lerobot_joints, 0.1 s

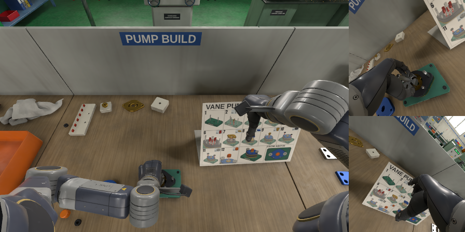R joints 67 70 -68 135 57 -100 53, 384 -220 303, 0 0 -100, 100 -2 0, 65, tips 15 -8 124, 15 101 125, 6 43 74, -10 40 66, -21 39 60. L joints 44 39 -132 126 -10 -105 97, 272 63 95, 0 0 -100, -100 -9 0, 41, tips 16 -18 124, 24 -74 126, 6 -73 125, -10 -43 56, -22 -42 51. Torso joints 653. Base. Head 0 53. Camera 107 -1 705, 60 0 -80, 0 -100 0
{"right_j1.pos": 67.5, "right_j2.pos": 69.7, "right_j3.pos": -67.6, "right_j4.pos": 134.9, "right_j5.pos": 57.1, "right_j6.pos": -99.9, "right_j7.pos": 52.5, "right_grip.pos": 67, "right_thumb_x.pos": 14.6, "right_thumb_y.pos": -7.6, "right_thumb_z.pos": 124.1, "right_index_x.pos": 14.7, "right_index_y.pos": 100.9, "right_index_z.pos": 125.2, "right_middle_x.pos": 6.5, "right_middle_y.pos": 43.3, "right_middle_z.pos": 73.8, "right_ring_x.pos": -9.9, "right_ring_y.pos": 40.4, "right_ring_z.pos": 66.0, "right_little_x.pos": -21.4, "right_little_y.pos": 39.2, "right_little_z.pos": 59.8, "left_j1.pos": 44.0, "left_j2.pos": 38.5, "left_j3.pos": -132.5, "left_j4.pos": 126.3, "left_j5.pos": -9.7, "left_j6.pos": -104.6, "left_j7.pos": 97.1, "left_grip.pos": 42, "left_thumb_x.pos": 16.0, "left_thumb_y.pos": -18.0, "left_thumb_z.pos": 124.3, "left_index_x.pos": 24.4, "left_index_y.pos": -74.4, "left_index_z.pos": 125.8, "left_middle_x.pos": 6.0, "left_middle_y.pos": -73.0, "left_middle_z.pos": 125.2, "left_ring_x.pos": -10.1, "left_ring_y.pos": -42.7, "left_ring_z.pos": 55.6, "left_little_x.pos": -22.0, "left_little_y.pos": -42.1, "left_little_z.pos": 51.0, "t1.pos": 652.6, "forward.pos": 0.0, "left.pos": 0.0, "turn_left.pos": 0.0, "pan.pos": 0.0, "tilt.pos": 53.0}

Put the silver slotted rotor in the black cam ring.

{"right_j1.pos": 67.6, "right_j2.pos": 69.6, "right_j3.pos": -67.6, "right_j4.pos": 134.9, "right_j5.pos": 57.1, "right_j6.pos": -99.9, "right_j7.pos": 52.5, "right_grip.pos": 67, "right_thumb_x.pos": 14.7, "right_thumb_y.pos": -7.5, "right_thumb_z.pos": 124.1, "right_index_x.pos": 14.7, "right_index_y.pos": 100.8, "right_index_z.pos": 125.3, "right_middle_x.pos": 5.8, "right_middle_y.pos": 43.2, "right_middle_z.pos": 73.1, "right_ring_x.pos": -10.0, "right_ring_y.pos": 40.5, "right_ring_z.pos": 66.2, "right_little_x.pos": -20.7, "right_little_y.pos": 39.4, "right_little_z.pos": 59.3, "left_j1.pos": 43.9, "left_j2.pos": 38.5, "left_j3.pos": -132.3, "left_j4.pos": 126.5, "left_j5.pos": -9.6, "left_j6.pos": -104.7, "left_j7.pos": 96.9, "left_grip.pos": 27, "left_thumb_x.pos": 16.0, "left_thumb_y.pos": -40.0, "left_thumb_z.pos": 119.3, "left_index_x.pos": 22.4, "left_index_y.pos": -61.3, "left_index_z.pos": 122.8, "left_middle_x.pos": 6.0, "left_middle_y.pos": -63.2, "left_middle_z.pos": 122.4, "left_ring_x.pos": -10.6, "left_ring_y.pos": -42.1, "left_ring_z.pos": 56.1, "left_little_x.pos": -21.6, "left_little_y.pos": -42.1, "left_little_z.pos": 51.0, "t1.pos": 652.7, "forward.pos": -0.1, "left.pos": 0.2, "turn_left.pos": 0.0, "pan.pos": 0.0, "tilt.pos": 53.0}
